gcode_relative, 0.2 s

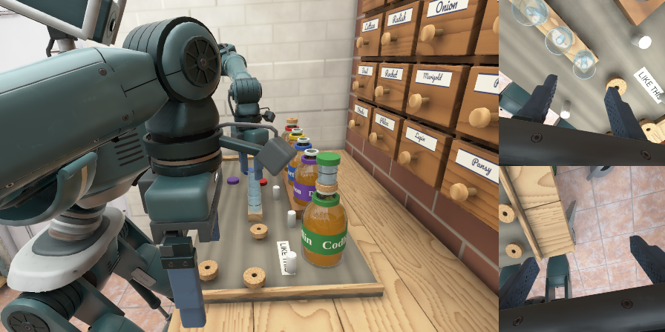R 310 -318 234, 0 0 -100, 0 -100 0, 110. L 362 105 161, 1 0 -100, 55 -84 0, 58. Base. Camera 371 -546 443, -2 93 -38, 100 0 -5

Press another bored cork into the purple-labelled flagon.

T2 G91 G1 X-18.5 Y-41.3 Z-13.2 A0.0 B0.6 C1.1 S58.1
